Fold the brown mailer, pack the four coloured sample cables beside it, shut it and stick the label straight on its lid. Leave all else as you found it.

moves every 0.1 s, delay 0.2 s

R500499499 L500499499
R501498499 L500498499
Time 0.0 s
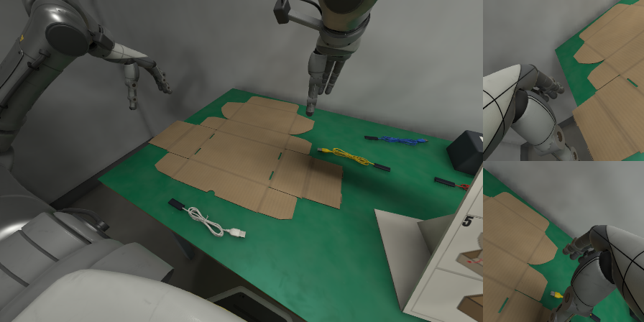C545 R541548350500600500545500589104t509490633i525612635m507613635r489613631e604509284 L432559375500600500455500411104t509510633i525388635m507387635r489387631e365561309 E527545

R501495498e500497501 L501494498e500495500
R501491498e500492501 L501490498e500491500
R500486498e499488501 L500486498e500487500
R500483499e499485501 L500483499e500484500
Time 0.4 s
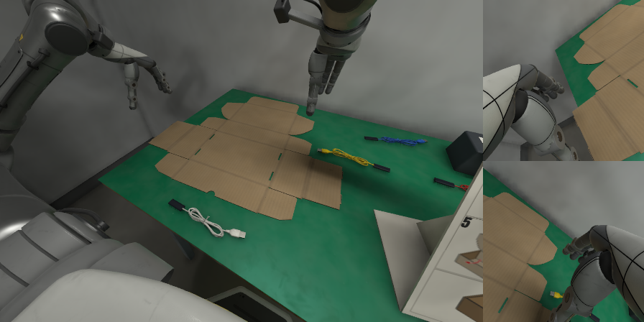C545 R541548350500600500545500589104t509490633i525612635m507613635r489613631e604509284 L432559375500600500455500411104t509510633i525388635m507387635r489387631e365561309 E527545

R500479499e499481501 L500479499e500480501
R501475499e499478501 L501475498e500476501
R501472498e499477500 L501472498e500474501
R500474498e498478500 L500473498e500475501
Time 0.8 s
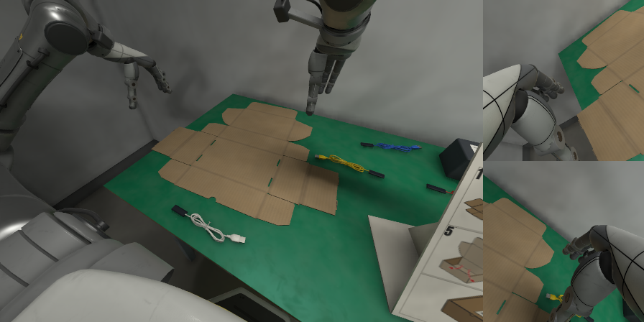C545 R540547350500600500545500589104t509490633i525612635m507613635r489613631e604510284 L432558375500600500455500411104t509510633i525388635m507387635r489387631e365562309 E527545

R500479499e499481501 L500478499e500480501
R500481499e499482502 L500480499e500481500
R501479499e500481501 L501479499e500479500
R501478498e499480501 L501478498e500478500
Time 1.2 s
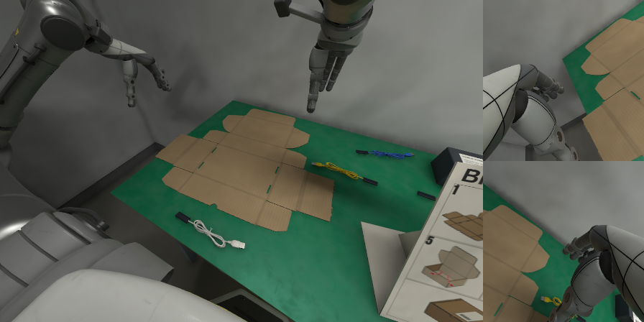C545 R541546350500600500545500589104t509490633i525612635m507613635r489613631e604509284 L432557375500600500455500411104t509510633i525388635m507387635r489387631e365560310 E527545

R501479498e499480501 L500479498e500480500
R500478498e499480501 L500478498e500479500
R500479498e499481501 L500478499e500479501
R500479499e499482501 L501479499e500480501
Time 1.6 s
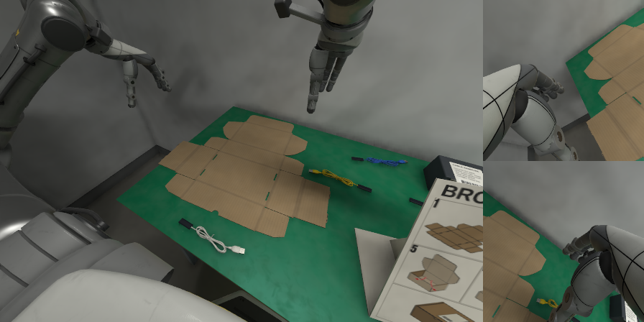C545 R541546350500600500545500589104t509490633i525612635m507613635r489613631e604509284 L432557375500600500455500411104t509510633i525388635m507387635r489387631e365560309 E527545

R501482499e499483502 L501482498e500482500
R501480498e499481502 L500479498e500480500
R500477498e499479501 L500476498e500478500
R500477498e499480501 L501477498e500478501
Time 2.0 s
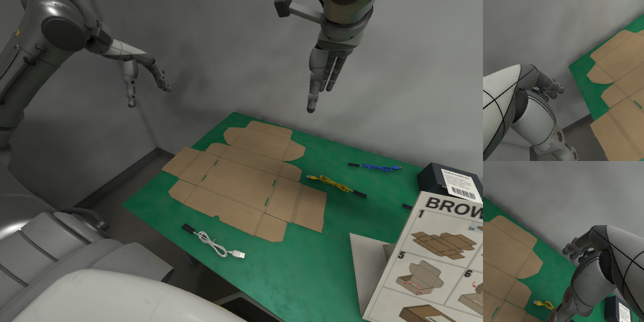C545 R541546350500600500545500589104t509490633i525612635m507613635r489613631e604509284 L432557375500600500455500411104t509510633i525388635m507387635r489387631e365560309 E527545

R500479498e499481501 L501479499e500480500
R501481499e499482501 L500480499e500480500
R501481499e499482501 L500480498e500481500
R501481498e499483502 L500481498e500482500
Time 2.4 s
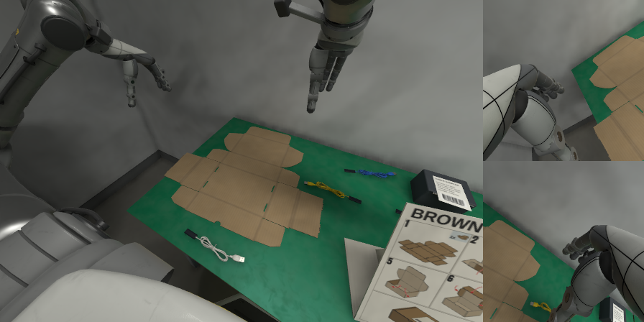C545 R540546350500600500545500589104t509490633i525612635m507613635r489613631e604509284 L432557375500600500455500411104t509510633i525388635m507387635r489387631e365560309 E527545

R500479498e499481502 L501479498e500480501
R500478498e499480502 L501478498e500479500
R501477498e499479501 L500477499e500477500
R501478498e499480501 L500478499e500478500
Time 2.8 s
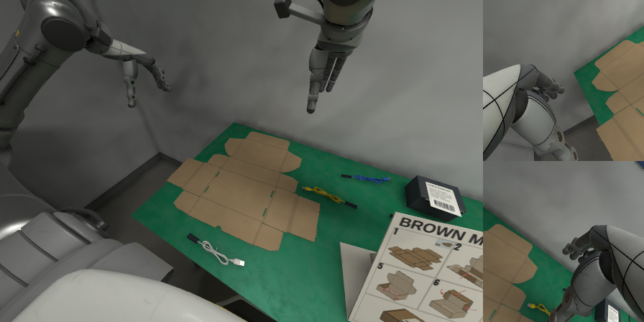C545 R540546350500600500545500589104t509490633i525612635m507613635r489613631e604509284 L432557375500600500455500411104t509510633i525388635m507387635r489387631e365561309 E527545

R501479499e499481501 L501478498e500479501
R500479499e499481501 L501479498e500480501
R500480498e499482501 L500480498e500481500
R500481498e499482502 L500480498e500481500
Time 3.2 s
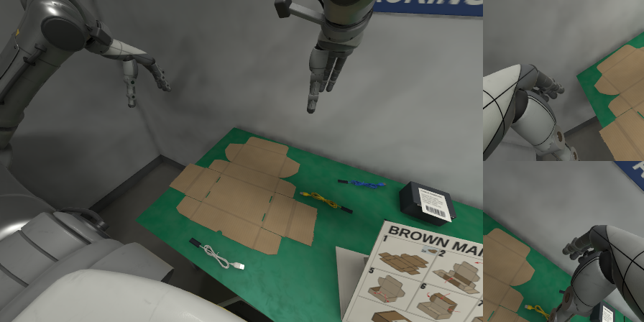C545 R541546350500600500545500589104t509490633i525612635m507613635r489613631e604509284 L432557375500600500455500411104t509510633i525388635m507387635r489387631e365560309 E527545

R501481498e500481502 L501480498e500480500
R501481498e500481502 L501481498e500480500
R501484498e500484502 L500485498e500484499
R500489498e499490502 L500489498e500489500
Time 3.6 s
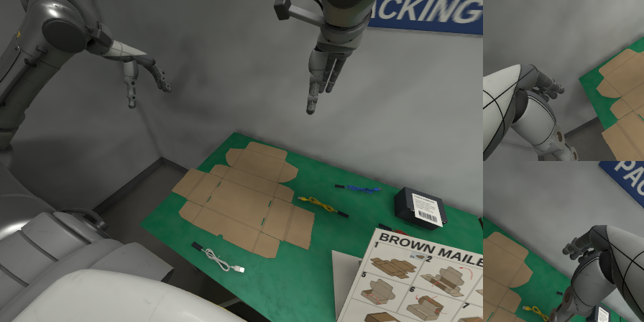C545 R541547350500600500545500589104t509490633i525612635m507613635r489613631e604509284 L432558375500600500455500411104t509510633i525388635m507387635r489387631e365561309 E527545

R500494499e499495501 L501493499
R501497499 L501496499
hold
hold
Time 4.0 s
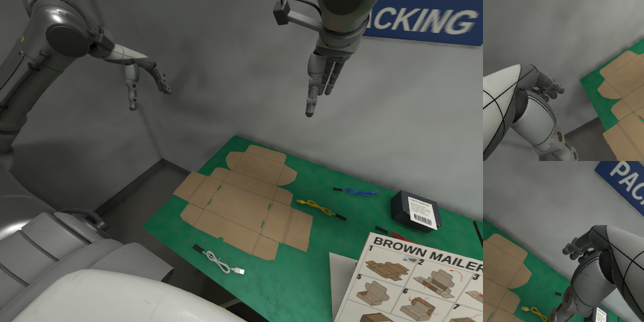C545 R540548350500600500545500589104t509490633i525612635m507613635r489613631e604509284 L432559375500600500455500411104t509510633i525388635m507387635r489387631e365561309 E527545

hold
B499501500
B495505500
B488511499
R497498497 B480518498
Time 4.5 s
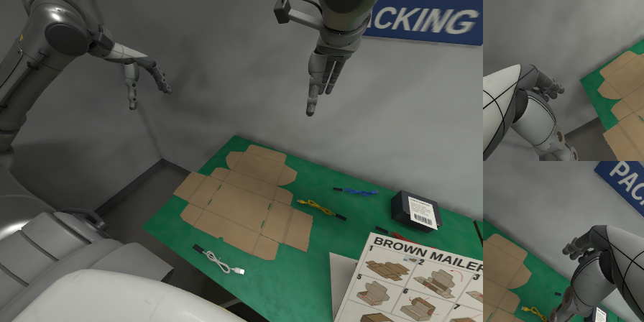C545 R541548350500600500545500589104t509490633i525612635m507613635r489613631e604508284 L432559375500600500455500411104t509510633i525388635m507387635r489387631e365561309 E527545

B473524497
B467530497
B462535497
B457539496
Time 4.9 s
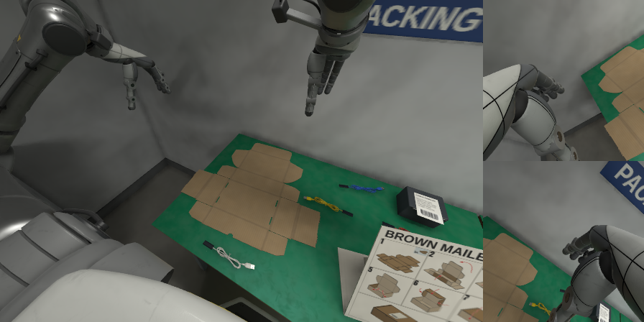C545 R540547349500600500545500589104t509490633i525612635m507613635r489613631e605508284 L432559375500600500455500411104t509510633i525388635m507387635r489387631e366561309 E527545

B454542496
B451545496
B449546495
B448547495
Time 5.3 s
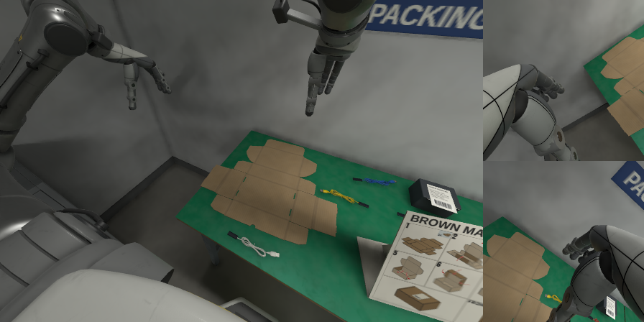C545 R540548350500600500545500589104t509490633i525612635m507613635r489613631e607508285 L432559375500600500455500411104t509510633i525388635m507387635r489387631e367561310 E527545

B449547496
B450545496
B453542496
B457539496
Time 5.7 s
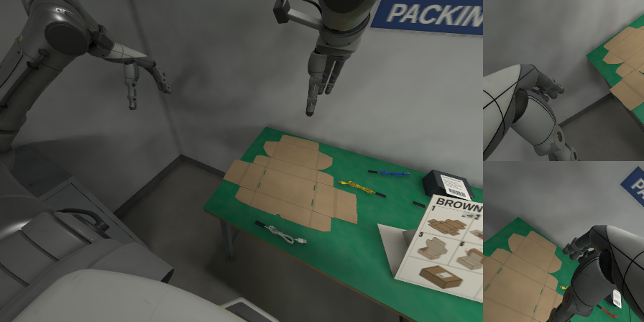C545 R540547350500600500545500589104t509490633i525612635m507613635r489613631e608508285 L432559375500600500455500411104t509510633i525388635m507387635r489387631e368561310 E527545

B462535496
B467531497
B473525498
B480518498
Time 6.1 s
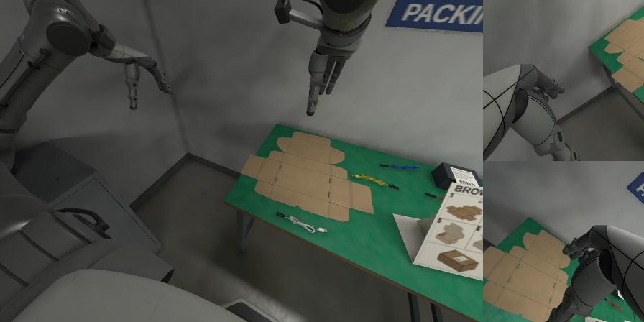C545 R541547350500600500545500589104t509490633i525612635m507613635r489613631e608509285 L433559375500600500455500411104t509510633i525388635m507387635r489387631e368560310 E527545

B487512499
B494505500
hold
hold
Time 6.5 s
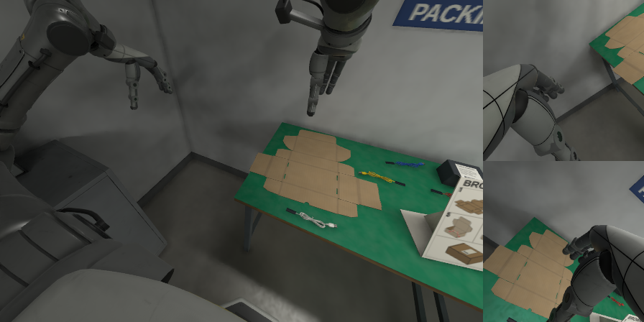C545 R541547350500600500545500589104t509490633i525612635m507613635r489613631e606509284 L433559375500600500455500411104t509510633i525388635m507387635r489387631e367560310 E527545

hold
hold
hold
hold
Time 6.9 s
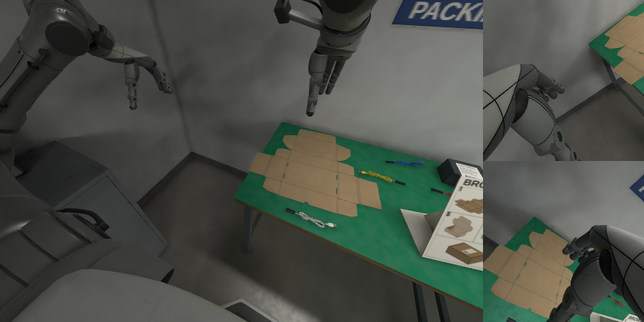C545 R540548350500600500545500589104t509490633i525612635m507613635r489613631e604509283 L432558375500600500455500411104t509510633i525388635m507387635r489387631e364560309 E527545

hold
hold
R501499498
R499497498500500502500
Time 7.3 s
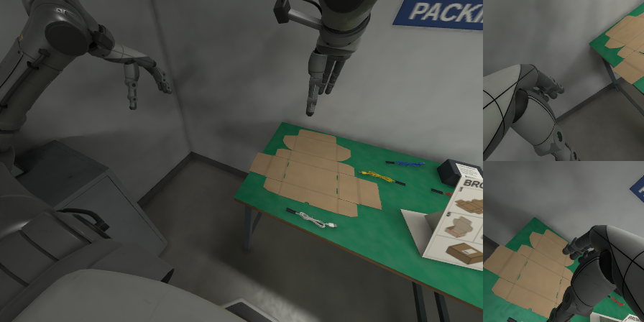C545 R541547350500600500545500589104t509490633i525612635m507613635r489613631e604508284 L432559375500600500455500411104t509510633i525388635m507387635r489387631e365561309 E527545

R498494499501499506500
R498490501502498510500
R499485501502497515500
R500479502503497519500
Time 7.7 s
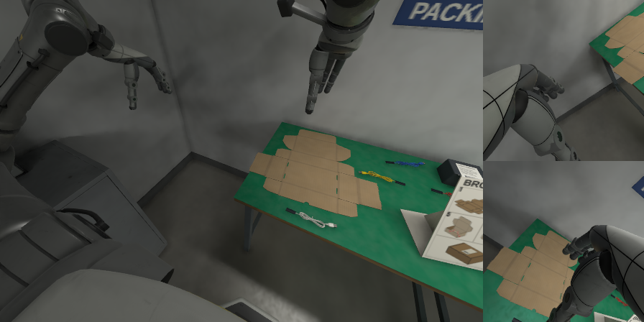C545 R540546350495600501544502590104t509490633i525612635m507613635r489613631e606509283 L432559375500600500455500411104t509510633i525388635m507387635r489387631e365561309 E527545

R503471502505497523500
R506463502507497527500
R502464501507498531500
R479482498502500536500e516529497 L500499498
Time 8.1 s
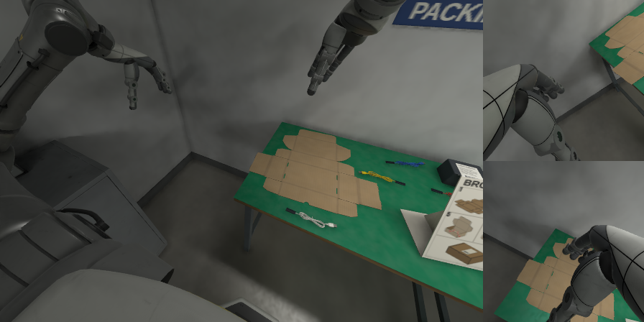C545 R538536352466594505538509592104t509490633i525612635m506613635r489613631e613514280 L432559375500600500455500411104t509510633i525388635m507387635r489387631e365561309 E527545

R456500493494502540500e507528504
R445504490488503544500e503529507
R446499486482504548500e503533507
R453493484477505552500e503536506
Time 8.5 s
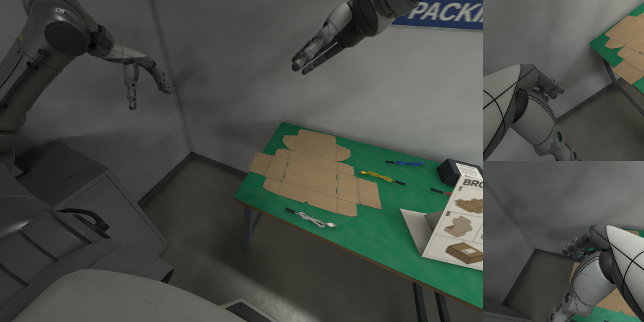C545 R525528351423563505530529591104t509490633i525612635m506613635r489613631e620524278 L432559375500600500455500411104t509510633i525388635m507387635r489387631e364561309 E527545

R464487485471506555500e504539504
R475483489464507557500e502541504
R486482496458508558500e502542503
R497485504453508559500e499544503
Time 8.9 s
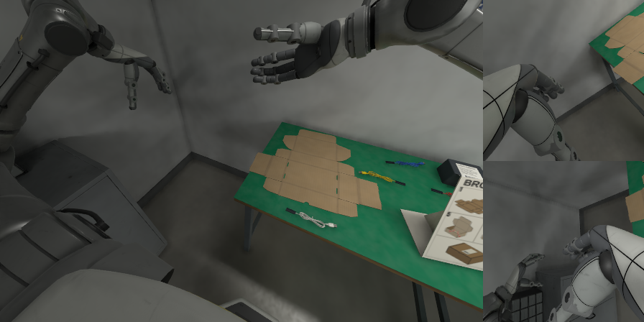C545 R506521346400494503498571570104t509490633i525612635m506613635r489613631e622537280 L432559375500600500455500411104t509510633i525388635m507387635r489387631e365561309 E527545

R509493513449507560500e498546501
R520505521446507560500
R529520527444508559500
R533537528443508559500
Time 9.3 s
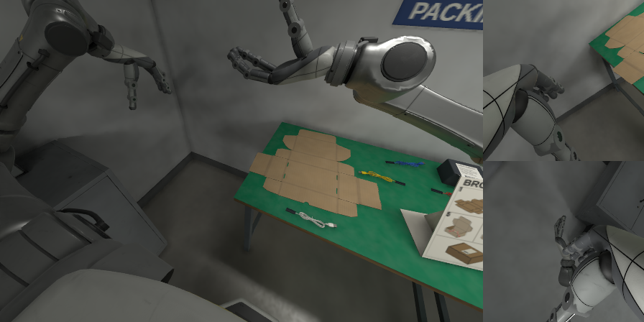C545 R508514352438434543434573518104t509490633i525612635m506613635r489613631e622553280 L432559375500600500455500411104t509510633i525388635m507387635r489387631e365561309 E527545

R534553527443510559500e493546495
R532569523444512557500e494541493
R529582515445514555500e494540491
R525591505448516552500e494539489
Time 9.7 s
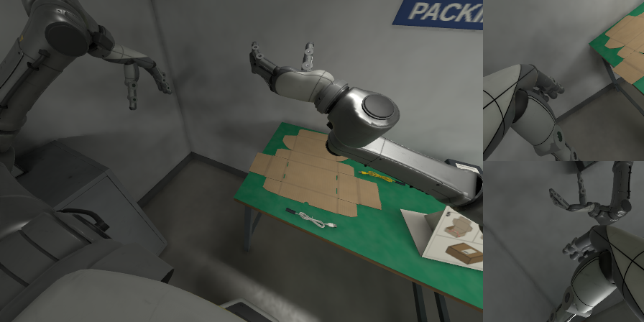C545 R524532367497468595400499496104t509490633i525612635m506613635r489613631e621571278 L432559375500600500455500411104t509510633i525388635m507387635r489387631e365561309 E527545

R525594494451520548500e493538487
R536585486458525543500e495540481
R547575478464529537500e497540475
R550570471467531532500e498538472
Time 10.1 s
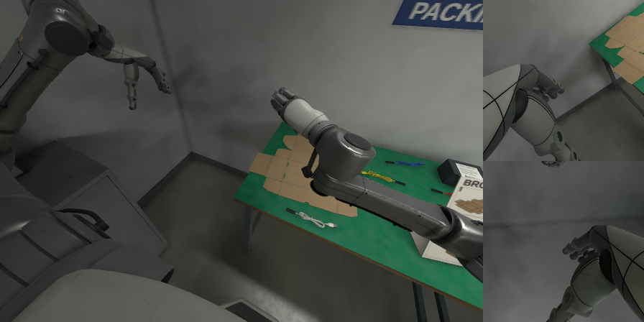C545 R537574368517546587430444543104t509490633i525612635m506613635r489613631e619588272 L432559375500600500455500411104t509510633i525388635m507387635r489387631e365561309 E527545

R545566465470531527500e496535472
R540561460473530522500e495532473
R534554458476527518500e495528474
R528547457479525515500e495524476
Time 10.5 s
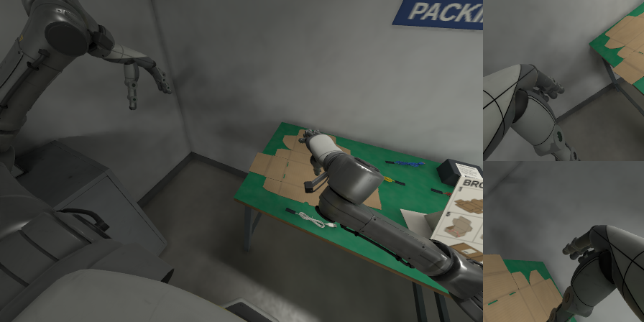C545 R557605355515586548485454588104t509490633i525612635m506613635r489613631e619605260 L432559375500600500455500411104t509510633i525388635m507387635r489387631e365561309 E527545

R523539459481522512500
R519533461483519509500
R514526466486516507500
R510519472489512505500
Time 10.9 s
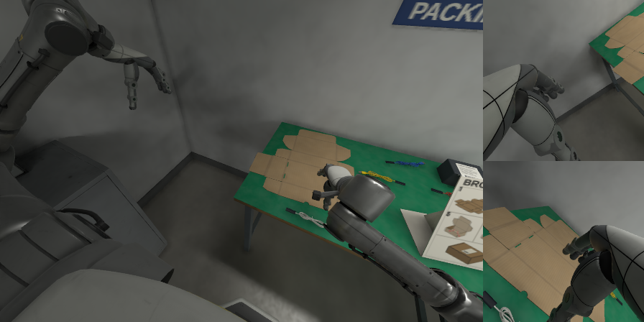C545 R569624336506598517524483596104t509490633i525612635m506613635r489613631e617615248 L432559375500600500455500411104t509510633i525388635m507387635r489387631e365561309 E527545

R507513479491509503500
R504508486494506501500
R502503494e501499501
Re502497502
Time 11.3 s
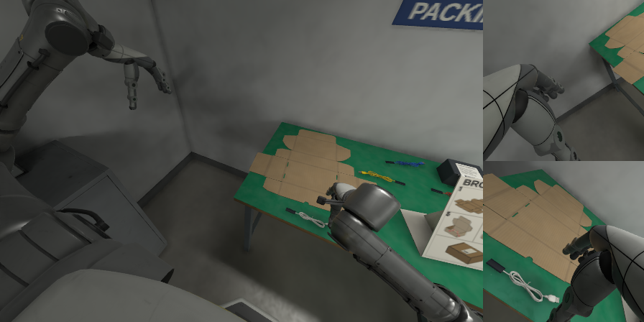C545 R573632325500600501540499591104t509490633i525612635m506613635r489613631e615621241 L432559375500600500455500411104t509510633i525388635m507387635r489387631e365561309 E527545

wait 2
R500500498
hold
R500499498
R500499497
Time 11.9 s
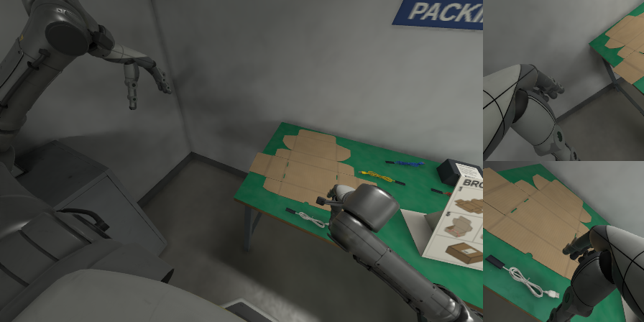C545 R573633325500600500541500591104t509490633i525612635m506613635r489613631e616621241 L432559375500600500455500411104t509510633i525388635m507387635r489387631e365561309 E527545

hold
hold
R500501499 L503500499
R497509504t501503501i500496501m500496500r500496500 L517509505
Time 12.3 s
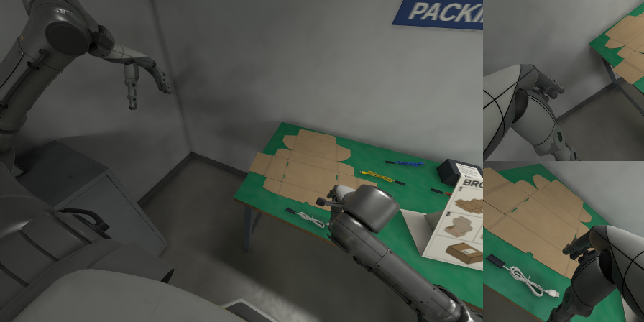C545 R573633324500600500541500591104t509490633i525612635m506613635r489613631e616621241 L432559375500600500455500411104t509510633i525388635m507387635r489387631e365561309 E527545

R493519508t501505501i500495501m500495500r500495500 L533518512499499501500
R492524511500500501500i500495500m500495500r500495500 L541522516
R492524511t501504500i500496500m500495500r500495500 L543523516499499500500
R492523510t501503500i500497500m500495500r500495500 L541523515499499500500e515476521
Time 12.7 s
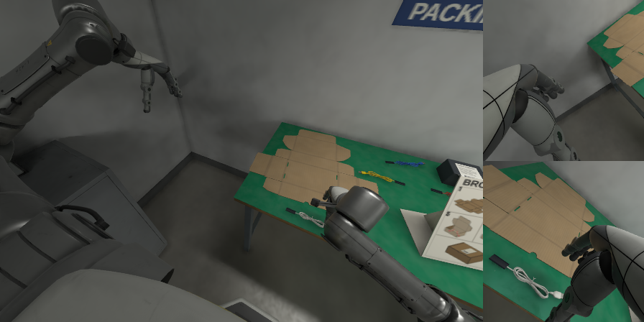C545 R571639327500600500541500591098t509494634i525608636m506609635r489609631e614622241 L441564379499600498455498411104t509510633i525388635m507387635r489387631e366556311 E527545

R492523509t501503500i500496500m500495500r500495500 L539523514499498499500e521499530
R492521508t501503500m500495500r500495500 L540523515e528525538
R494518507t501503500i500497500m500495500r500495500e495503502 L542523516500499499500
R496516505t501503500i500496500m500495500r500495500 L544523516500499500500
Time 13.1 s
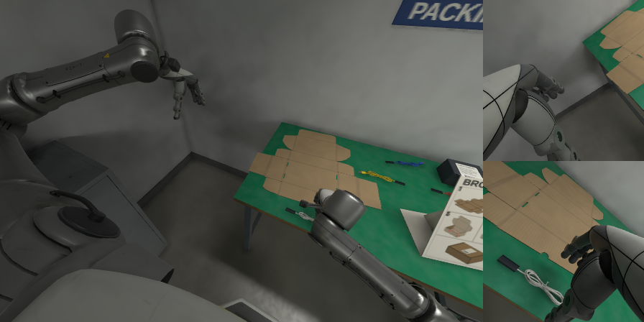C545 R567649332500600499541501591088t510498634i525602636m506602635r489603631e610625242 L458574386498600495457495410104t509510633i525388635m507387635r489387631e372546321 E527545

R498513503t501503500m500495500r500495500 L544523515500499501500
R499513500t501503500i500497500m500495500r500495500 L543524514499499501500
R499511499t501503500i500497500m500495500r500495500 L542523514
R500511499t501504500i500497500m500495500r500495500 L541523515500499500500
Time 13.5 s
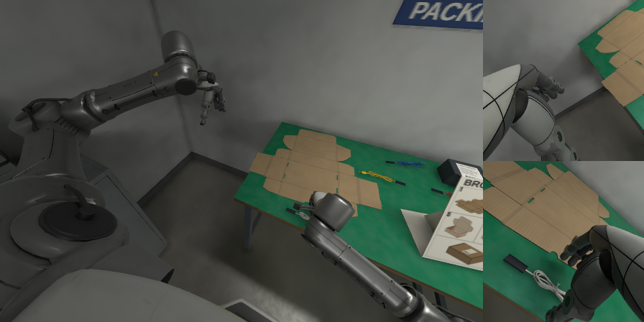C545 R566656334500600500541500591078t511502634i525598636m506596635r489596631e607627242 L476585393497600494459493409104t509510633i525388635m507387635r489387631e387560336 E527545

R500510499i500496500m500495500r500495500 L541523515500499500500
R500509499t501504500i500496500m500495500r500495500 L542524515499499500500
R500510499t501504500i500496500m500495500r500495500 L542524515
R500510499t501504500i500496500m500495500r500495500 L542523515500499501500
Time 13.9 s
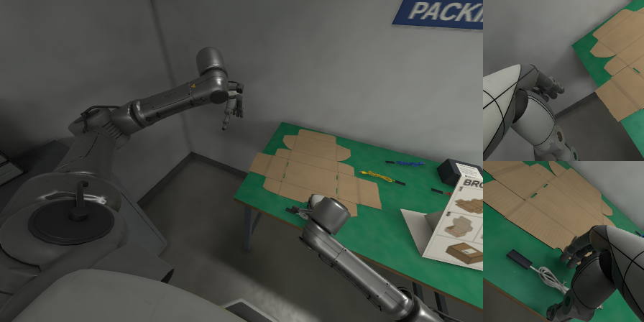C545 R565661334500600500541500591069t511507634i525594636m506590635r489590631e606628240 L493595400496600491460491409104t509510633i525388635m507387635r489387631e404570347 E527545

R500509498t501504500i500496500m500495500r500495500 L542523515500499501500
R501505498t501505500i500496500m500495500r500495500 L542523515500499500500
Rt501505500i500496500m500495500r500495500 L542524515500499500500
Rt501505500i500495500m500495500r500495500 L540526515500499500500
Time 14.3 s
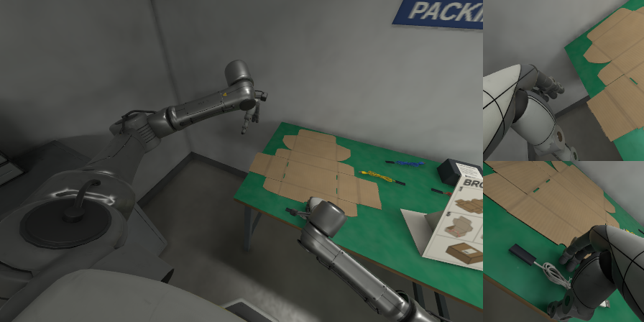C545 R565665334500600500541500591059t512512634i525589636m506584635r489583631e605629239 L510605407495599489461488409104t509510633i525388635m507387635r489387631e422576353 E527545

Rt501505500m500495500r500495500 L538529514500499500500
Rt501504500i500495500m500495500r500495500 L530535512500499500500
Rt501505500i500495500m500495500r500495500 L522540510
Ri500495500m500495500r500495500 L513546507
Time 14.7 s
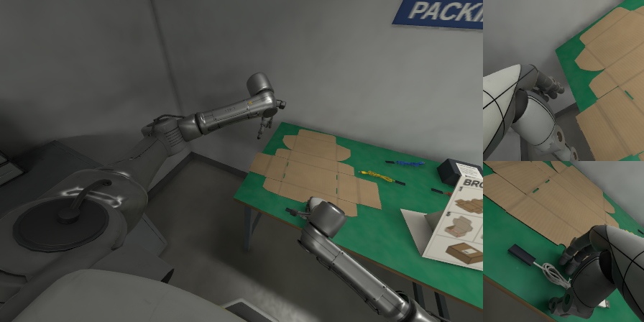C545 R565665334500600501541500591049t513517634i525587636m506577635r489577631e605630239 L527617414495599487463486408104t509510633i525388635m507387635r489387631e441581355 E527545

Rt501505500i500495500m500495500r500495500 L506549505e513519493
Rt501504500i500494500m500495500r500495500 L502550504
Rt501505500i500494499m500495500r500495500 L501546503
Rt501504500i500494499m500495500r500495500 L500530501
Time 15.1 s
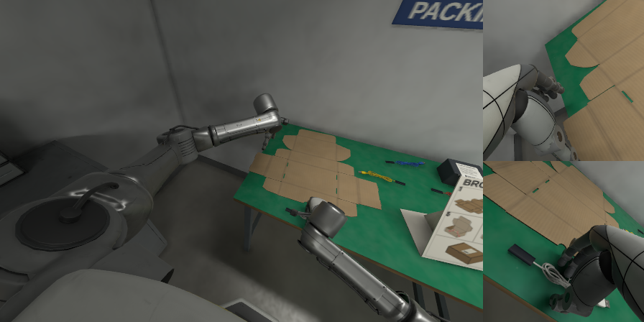C545 R565665334500600501541500591039t514522634i525583636m506571635r489571631e605630238 L532637417494599487463486408104t509510633i525388635m507387635r489387631e449588353 E527545

Rt501504500i500494500m500495500r500495500
Rt501505500i500496500m500495500r500495500
Rt501505500i500496500m500495500r500495500 L500499499
Rt501505500i500495500m500495500r500495500
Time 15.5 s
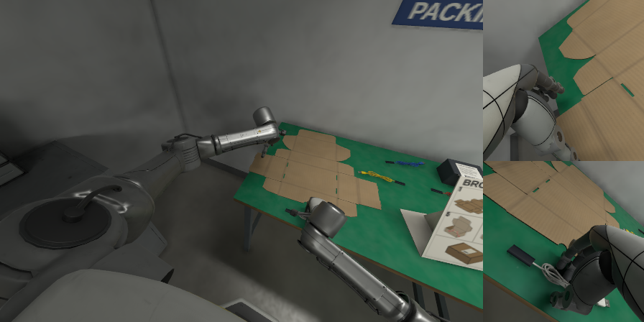C545 R565665334500600500541500591029t514525634i525577635m506565635r489564631e605630239 L532648418495599487463486408104t509510633i525388635m507387635r489387631e451594350 E527545

Rt501506500i500495500m500495500r500495500
Rt501507500i500495500m500495500r500495500
Rt501508500i500495500m500495500
Rt501508500i500495500
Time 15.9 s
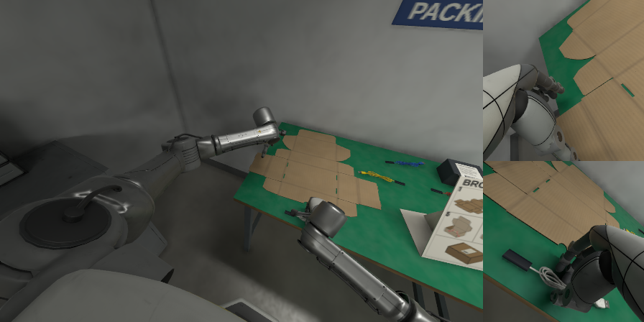C545 R565665334499600500541500591021t515528635i525571635m506558636r489558631e605630239 L532648418495599488463487408104t509510633i525388635m507387635r489387631e451594350 E527545

Rt502509499i500495500
Rt501505499i500495500m500499499
Ri500495500
Ri500495500
